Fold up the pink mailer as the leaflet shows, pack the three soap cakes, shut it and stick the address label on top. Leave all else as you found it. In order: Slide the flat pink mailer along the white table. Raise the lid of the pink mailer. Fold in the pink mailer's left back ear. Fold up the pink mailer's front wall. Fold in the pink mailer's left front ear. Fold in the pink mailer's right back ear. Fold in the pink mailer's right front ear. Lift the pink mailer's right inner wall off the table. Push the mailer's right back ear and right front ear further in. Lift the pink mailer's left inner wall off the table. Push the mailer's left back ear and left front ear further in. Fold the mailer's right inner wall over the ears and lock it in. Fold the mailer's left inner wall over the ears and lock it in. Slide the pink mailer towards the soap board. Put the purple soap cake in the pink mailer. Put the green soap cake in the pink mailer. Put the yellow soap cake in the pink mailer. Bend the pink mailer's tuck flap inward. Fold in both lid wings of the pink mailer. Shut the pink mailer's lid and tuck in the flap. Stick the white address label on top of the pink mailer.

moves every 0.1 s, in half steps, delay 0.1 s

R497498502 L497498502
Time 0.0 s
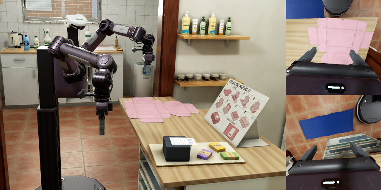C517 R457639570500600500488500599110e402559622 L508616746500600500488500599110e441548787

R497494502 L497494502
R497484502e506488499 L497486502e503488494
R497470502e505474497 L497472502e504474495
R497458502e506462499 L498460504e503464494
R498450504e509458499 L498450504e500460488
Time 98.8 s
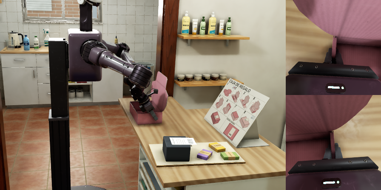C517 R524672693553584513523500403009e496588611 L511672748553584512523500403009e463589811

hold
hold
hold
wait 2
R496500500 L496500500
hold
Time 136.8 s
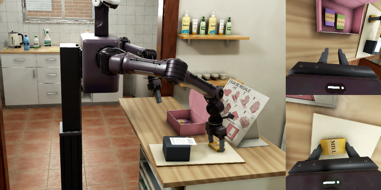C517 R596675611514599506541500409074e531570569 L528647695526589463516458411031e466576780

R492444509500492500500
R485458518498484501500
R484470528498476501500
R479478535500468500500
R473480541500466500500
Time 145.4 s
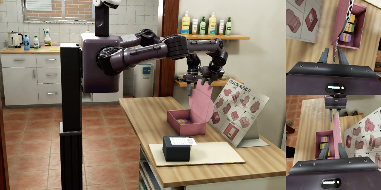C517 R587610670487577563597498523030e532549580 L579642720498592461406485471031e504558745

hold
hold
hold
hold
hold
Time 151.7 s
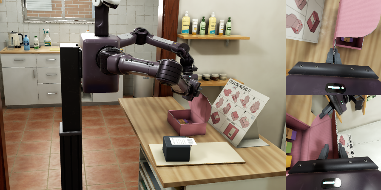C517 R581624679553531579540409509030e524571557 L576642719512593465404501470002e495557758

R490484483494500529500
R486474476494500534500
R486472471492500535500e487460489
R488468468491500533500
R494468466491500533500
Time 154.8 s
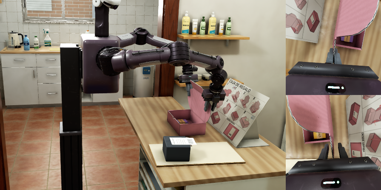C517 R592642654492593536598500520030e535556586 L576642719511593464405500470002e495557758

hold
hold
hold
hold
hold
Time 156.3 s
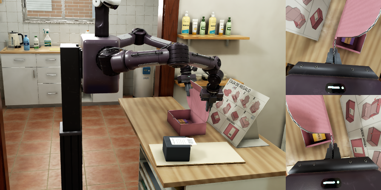C517 R590642654500593537600499502002e534557580 L575642719517593467411500454002e491559762

R487500501499536498500 L492500493502466499500
R488500503499534498500e499500494 L489500493502466499500
R488500503497534499500 L491500492502464499500
R487500505497536499500 L491500492502464499500
R486500504499536498500 L491500492502466499500
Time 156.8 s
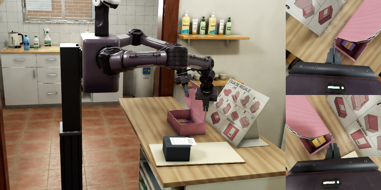C517 R587642654514593535594498466002e532559572 L572642717529593476434501425002e486561767

R486500504499534498500 L491500492502466499500
R487500505499534498500 L491500492501466497500
R487502505499534498500 L491500492501466497500
R487502505499534498500 L492500491501466497500
R489502504501536497500 L492502491501466497500
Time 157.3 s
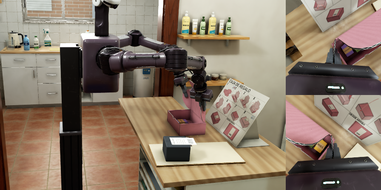C517 R584643656527592529577497437002e531560571 L570643715538592487461502408002e486562768

R490502506501534497500 L492502491501468497500
R490502506501534497500 L492502491501468497500
R488502507501534497500 L492502491500466496500
R488504507502534496500 L494502490500466496500
R490504506503534498500 L494502490500466496500
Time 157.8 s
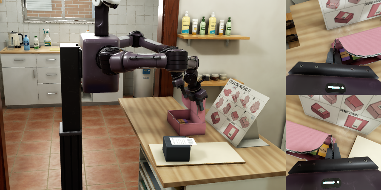C517 R582643657539590521552497415002e533562575 L569643713544590499493502400002e489564765

R490504506503534498500 L494502490498468497500
R490504506503534498500 L494502490497468495500
R488504507505534497500e510500533 L494504490498468492500
R487506505506532494500 L491506489498470489500
R483512503507522484500 L486510492501478481500
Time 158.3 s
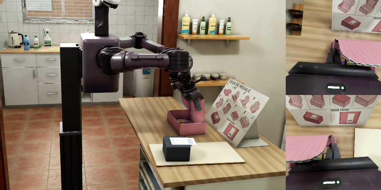C517 R580644659549587511522500402002e535562582 L568644710548587512524499403002e494565760

R478516499508512477500 L480516493503488473500
R476520495507506473500 L477520492506496471500
R476524495509502472500 L475522493508500470500
R476528495506498471500 L478526494508502470500e499520503
R476530495505494472500 L479528496509504472500e500512500
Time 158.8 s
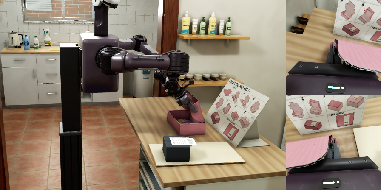C517 R575648659572568513514504401002e536568581 L563648708570568520531495405002e493571762

R478534494501490474500 L481530495511510475500
R480534493497488479500 L483530498512512481500
R485526495497492490500 L488522500508508493500
hold
R495512499498498508500
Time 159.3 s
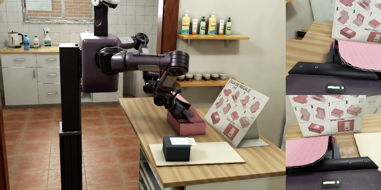C517 R571652657586548519521501402002e536566585 L559653708585549520524498403002e496566758

hold
R495512499498498508516
hold
hold
L497506499
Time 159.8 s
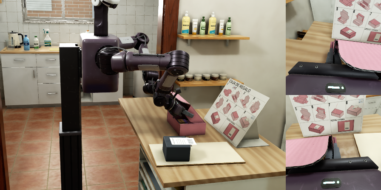C517 R571653657585549519521501402007e536566585 L559653708585549520524498403002e496566758

R496498498 L497506499501500506500
R476498495499500510500
R454498492497500515500
R445498485497500523500
R448494482500500528500
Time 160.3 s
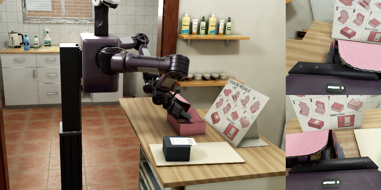C517 R564654656579558518521501402018e534574577 L559653708584550520524498403002e495567759

R461490476502502524500
R476486470505504520500
R489482460508508518500
R500476452511510515497
R510478457510510513500
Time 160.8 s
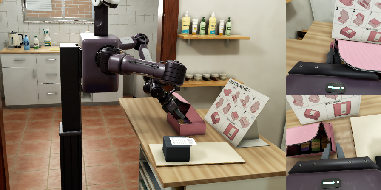C517 R557651648567572518517509402018e529574566 L559653708584550520524498403002e496567759

R516482468509512511500
R518484476509512511500
R522486478507512512500
R530488485505512513500
R537490492504514511500
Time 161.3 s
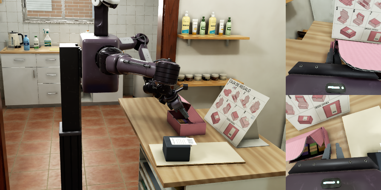C517 R562646639559579518503520402015e521570554 L559653707584550520524499403002e495567759

R538494501504514511500
R539494508504514511496
R543496514504514514500
R547498521504516514495e529490546
R550498531505518516500
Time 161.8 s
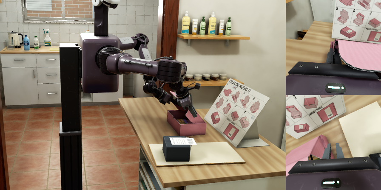C517 R574645640551585514487523404010e527568561 L559653707584550520524499403002e495567759

R549500537505520516500
R547502542507520517500
R545502546507520517500
R539502547508522518500
R533504550508524518503
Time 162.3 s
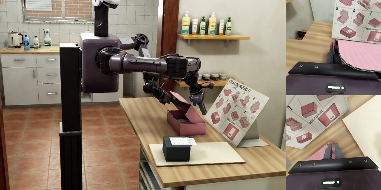C517 R587645650540591510467524409010e534568575 L559653707584550520524499403002e495567759

R528506549510524517500
R522506547511524519497
R513506543511524519500
R508508542513526518500
R502512540513526518500
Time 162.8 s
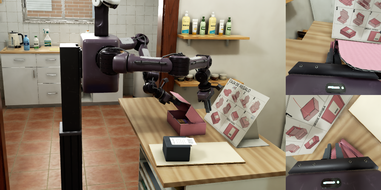C517 R594647665523597512440524423006e538571597 L559653707584550520524499403002e495567759

R499514538513526518500
R496514537513526518500e499504554
R495516535511526519495e496500558 Le503500498
R494518534511526519500e495508556
R489520534511526519500
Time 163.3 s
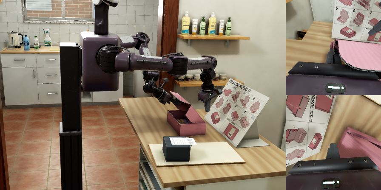C517 R594651674510598519421519442000e538573608 L559653707584550520524499403002e496566758

R488518532513526518500
R485524530511526519500
R485526530510526517500
R483528531510526517500
R483528526509522516500
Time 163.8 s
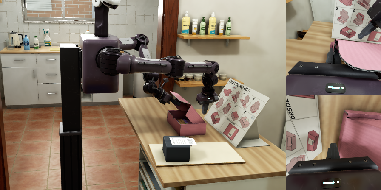C517 R591659685497596529406507468000e535579622 L559653707584550520524499403002e495568759

R482526522507516512500
R479526512505510504500
R475524505e508514461 L497508502500500504516
R482514497501500497500e506506474 L498508501
hold
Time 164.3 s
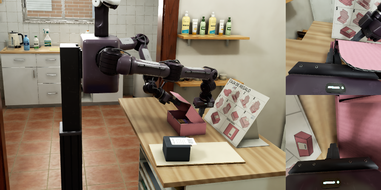C517 R587666689494594533402502478000e535584620 L559653707585550520524499403002e496567759

L498506501499500505500
hold
hold
L493498500
L474498494498502508500
